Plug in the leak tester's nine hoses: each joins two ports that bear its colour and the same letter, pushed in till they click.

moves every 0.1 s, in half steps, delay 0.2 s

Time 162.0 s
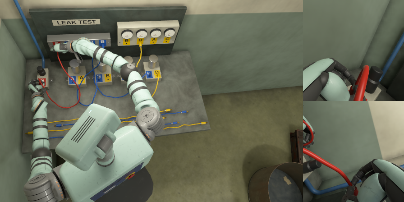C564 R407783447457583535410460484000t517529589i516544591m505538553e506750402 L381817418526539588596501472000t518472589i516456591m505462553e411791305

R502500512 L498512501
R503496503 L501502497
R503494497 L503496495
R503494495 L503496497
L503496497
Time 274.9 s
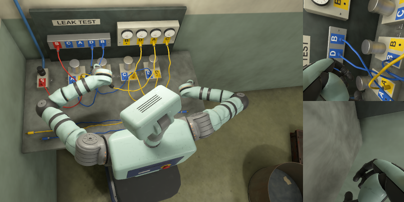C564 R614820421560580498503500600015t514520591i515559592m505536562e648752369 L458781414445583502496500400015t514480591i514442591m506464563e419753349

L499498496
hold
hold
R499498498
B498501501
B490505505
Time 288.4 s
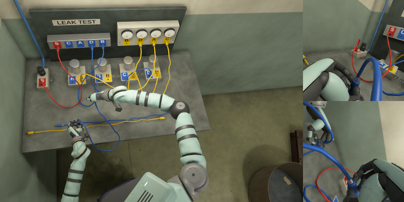C564 R463785380470585543405479476000t515527589i517549591m505529566e567739348 L444814355528547583595500468000t515472590i515451592m505471567e447800238

B508501498
B518503495
R497502503 B529505493
B539506491
B547507489
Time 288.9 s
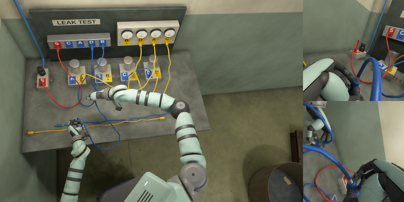C564 R463784384470585544405478477000t515527589i517549591m505529566e564739354 L443813360529547583594501467000t515472590i515451592m505471567e443800245

B553509487
B557509487
B559509486
B559509486
B558509486
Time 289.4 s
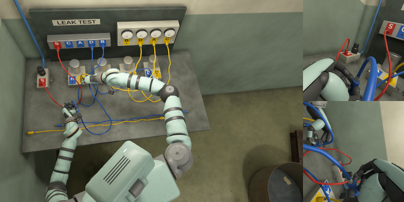C564 R451786411472585544404479481000t515527589i517549591m505529566e552739376 L431814387533548582593500463000t515472590i515451592m505471567e425800273

B555508487
B549508488
B541507490
L504494492500500500500 B533505492
B523503495
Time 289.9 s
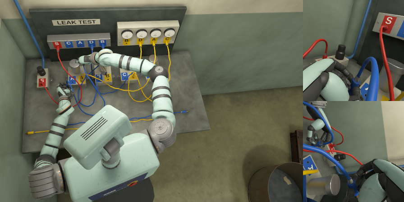C564 R442786440475585545403479486000t515527589i517549591m505529566e542739398 L421814417537548580591500458000t515472590i515451592m505471567e410800300

B512502497
hold
hold
hold
hold
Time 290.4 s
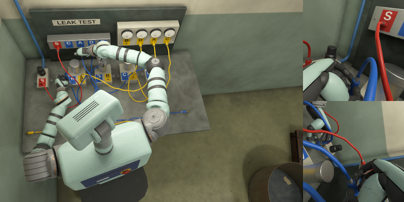C564 R440785447475585546403479488000t515527589i517549591m505529566e540738403 L419814424538548579590500457000t515472590i515451592m505471567e407800307

hold
hold
hold
hold
hold
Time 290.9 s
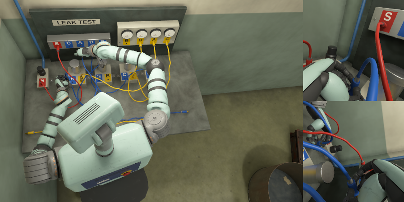C564 R440786447475585546403479488000t515527589i517549591m505529566e539739403 L418814424538548579590500457000t515472590i515451592m505471567e407800307

hold
hold
R497494505499504503500 L515500499504500499500
R493488511497506503500 L528502497508500497500
R492486515497508503500 L532508495508500497500
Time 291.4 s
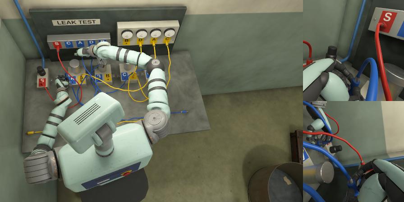C564 R440785447475585546403478488000t515527589i517549591m505529566e539739403 L419814424538547580590500457000t515472590i515451592m505471567e408800307

R496488518497508505500 L528512497506500498500
R497492516 L518512498504500499500
R496496514 L508514497
R498496511 L501512497
R499496509 L499510496
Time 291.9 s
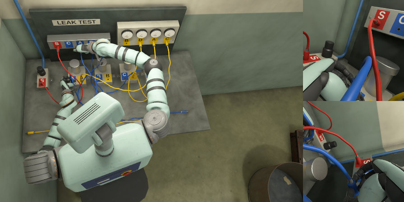C564 R439783452475586545403475494000t515527589i517549591m505529566e536739402 L426817424539542582590501457000t515472590i515451592m505471567e414802306

R499496504 L499508496
hold
R500498500
hold
hold
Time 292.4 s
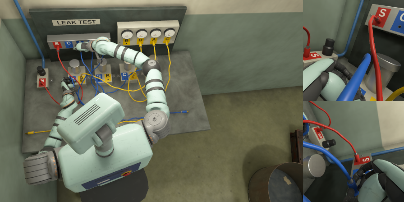C564 R438783454475585546403475493000t515527589i517549591m505529566e535740402 L426818424539542582590501457000t517472590i515451592m505471567e414802306

hold
L499494498496500501500
L497484499493500504500
L485474501493500504500e476490510
L470468500495500504500
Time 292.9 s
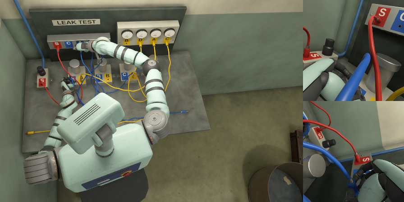C564 R438783454475585546403475494000t515527589i517549591m505529566e535740402 L425818424539543581590501457000t517472590i515451592m505471567e414802306

L464472500
L466480499
L480488498
hold
hold
